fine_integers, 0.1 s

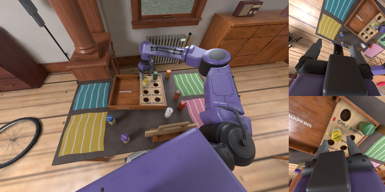R 591 -264 140, 1 0 -100, 25 -97 0, 60. L 535 149 541, 0 0 -100, 0 -100 0, 94. Base. Head -25 55. Camera 116 -31 640, 52 -24 -82, -42 -91 0
59079,-26398,13985,31136,4019,88,6045,53544,14909,54132,-31411,12,-37,9400,0,0,0,-4373,9601

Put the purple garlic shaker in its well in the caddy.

58676,-26114,13982,31135,4017,81,6045,53540,14906,54139,-31410,12,-41,9400,7,0,3,-4369,9590
